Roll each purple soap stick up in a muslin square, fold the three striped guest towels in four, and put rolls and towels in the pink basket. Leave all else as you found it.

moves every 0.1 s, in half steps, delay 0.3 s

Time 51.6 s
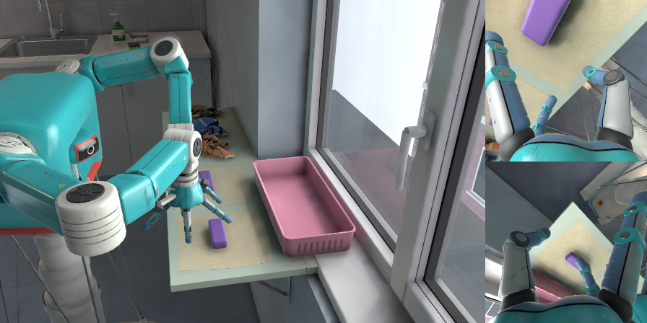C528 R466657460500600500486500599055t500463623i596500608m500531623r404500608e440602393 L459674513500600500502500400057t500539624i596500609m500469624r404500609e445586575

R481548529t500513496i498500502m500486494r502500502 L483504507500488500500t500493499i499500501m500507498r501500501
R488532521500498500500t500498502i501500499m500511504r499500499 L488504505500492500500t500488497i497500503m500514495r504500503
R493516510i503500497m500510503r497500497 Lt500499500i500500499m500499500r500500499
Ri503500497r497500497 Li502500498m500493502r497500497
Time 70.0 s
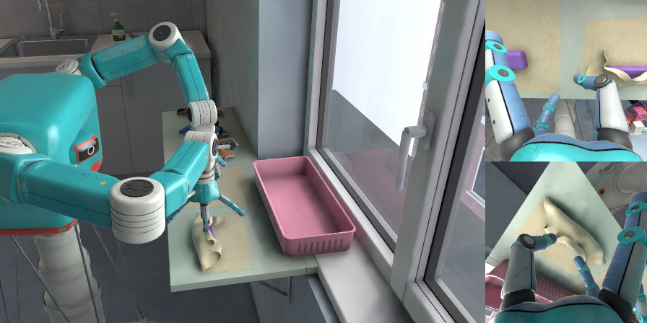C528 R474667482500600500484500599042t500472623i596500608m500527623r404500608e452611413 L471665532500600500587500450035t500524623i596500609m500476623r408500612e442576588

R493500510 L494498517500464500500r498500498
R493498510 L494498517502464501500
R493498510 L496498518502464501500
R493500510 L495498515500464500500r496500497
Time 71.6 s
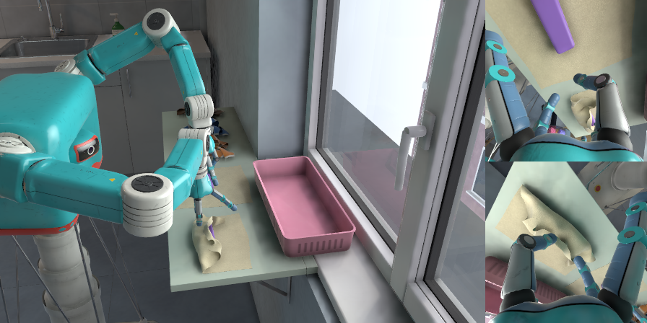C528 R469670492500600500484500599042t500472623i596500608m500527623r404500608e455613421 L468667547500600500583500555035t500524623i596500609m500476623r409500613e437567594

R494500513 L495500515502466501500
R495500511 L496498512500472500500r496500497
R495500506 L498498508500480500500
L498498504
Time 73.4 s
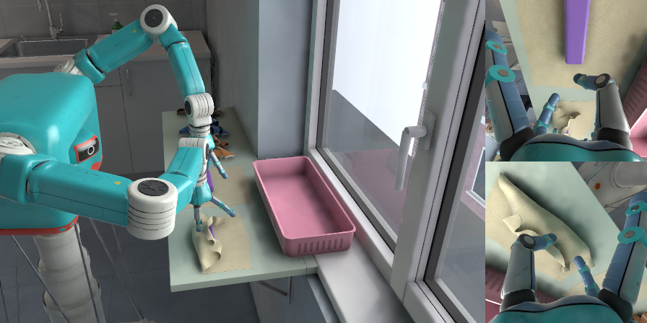C528 R468679496500600500484500599042t500472623i596500608m500527623r404500608e455618425 L468667551500600500558500581035t500524623i596500609m500476623r408500612e436565594

R503504499
R501502498
R500500500
hold
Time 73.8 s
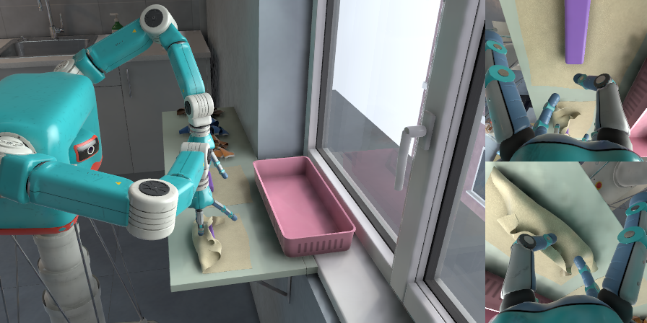C528 R470681496500600500483500599042t500472623i596500608m500527623r404500608e455619425 L468667551500600500558500581035t500524623i596500609m500476623r408500612e436565594

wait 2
R500498500
R504498502
R506496501
R508496502
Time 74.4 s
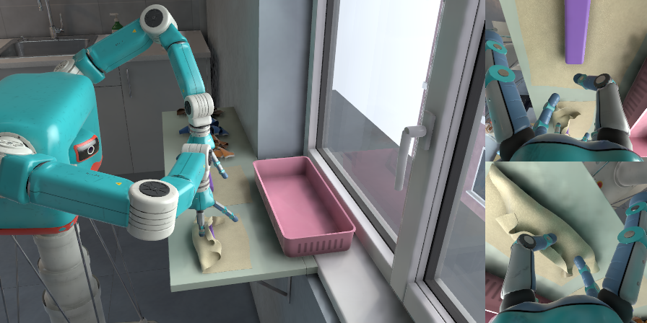C528 R470682496500600500484500599042t500472623i596500608m500527623r404500608e455619426 L468667551500600500558500581035t500524623i596500609m500476623r408500612e436565594

R508496502
R508496502
R508498502
R508498502
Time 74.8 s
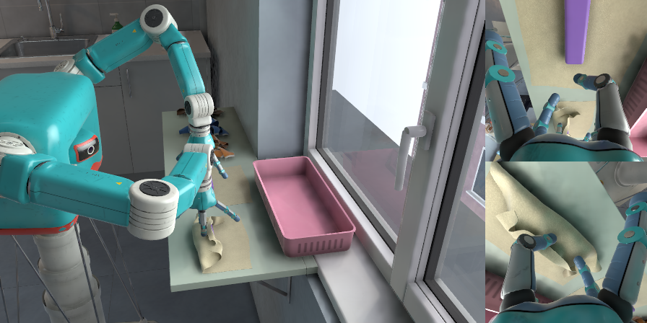C528 R472682496500600500484500599042t500472623i596500608m500527623r404500608e455619426 L468667551500600500558500581035t500524623i596500609m500476623r408500612e436565594

R508496502
R508496502
R508498502
R508498502
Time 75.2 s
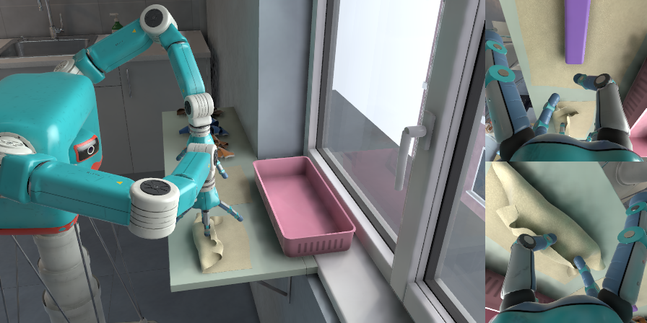C528 R474682497500600500484500599042t500472623i596500608m500527623r404500608e455619427 L468667551500600500558500581035t500524623i596500609m500476623r408500612e436565594

R506496501
R504496500
hold
hold
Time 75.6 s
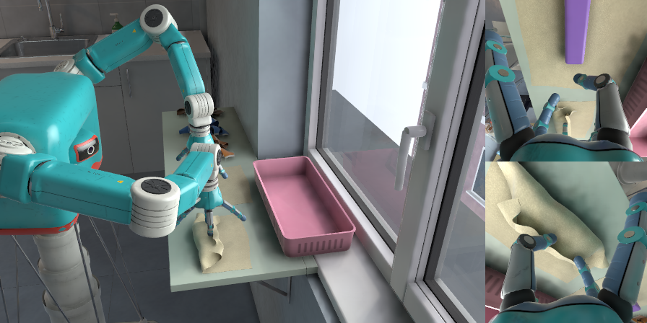C528 R476682497500600500483500599042t500472623i596500608m500527623r404500608e456619428 L468667551500600500558500581035t500524623i596500609m500476623r408500612e436565594

hold
hold
R494496499
R487496498
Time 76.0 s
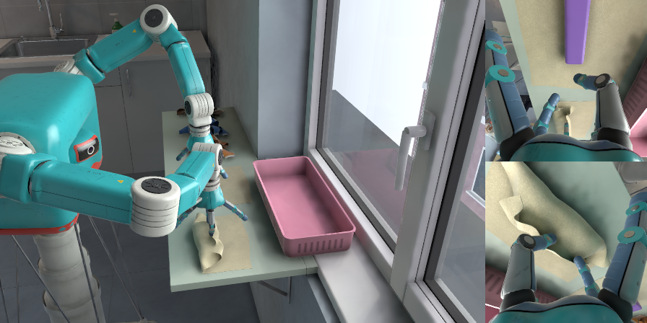C528 R477682497500600500483500599042t500472623i596500608m500527623r404500608e456619428 L468667551500600500558500581035t500524623i596500609m500476623r408500612e436565594

R481496497
R478496496
R479498496
R483500498
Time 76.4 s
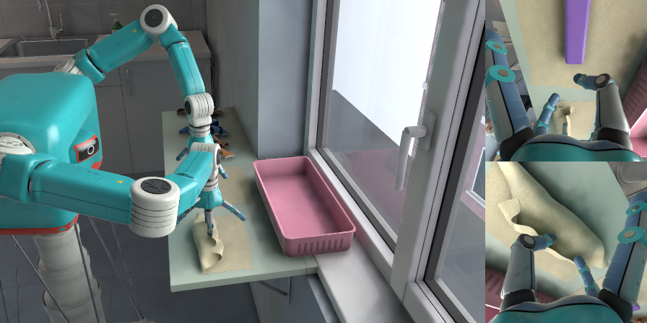C528 R474681497500600500484500599042t500472623i596500608m500527623r404500608e455619427 L468667551500600500558500581035t500524623i596500609m500476623r408500612e436565594

R487502498
R494504499
hold
R497502501
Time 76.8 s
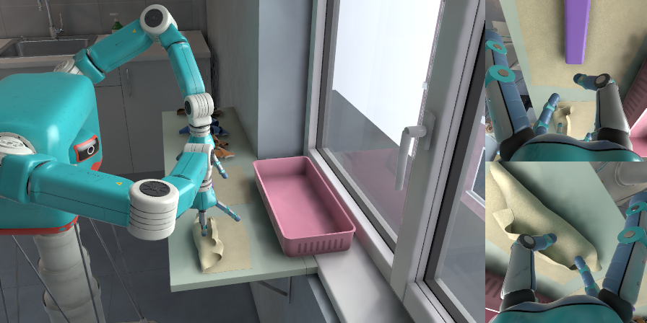C528 R471682496500600500483500599042t500472623i596500608m500527623r404500608e455620426 L468667551500600500558500581035t500524623i596500609m500476623r408500612e436565594

hold
R496500498
Rm500501501
R498500499
Rm500502501
hold
R500500500
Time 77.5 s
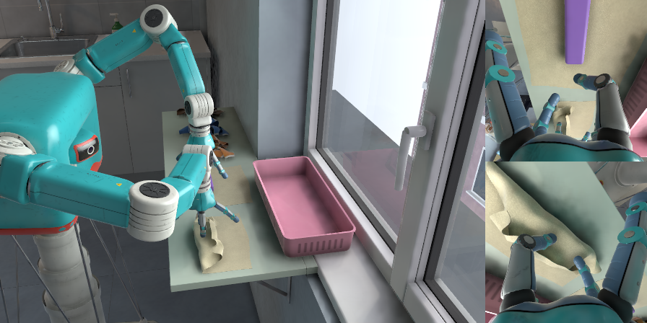C528 R471682496500600500484500599041t500472623i596500608m500527623r404500608e455620426 L468667551500600500558500581035t500524623i596500609m500476623r408500612e436565594

R503500499
R506500501
R508500502m500502501
R508500502
R508500502
R508500502m500503501
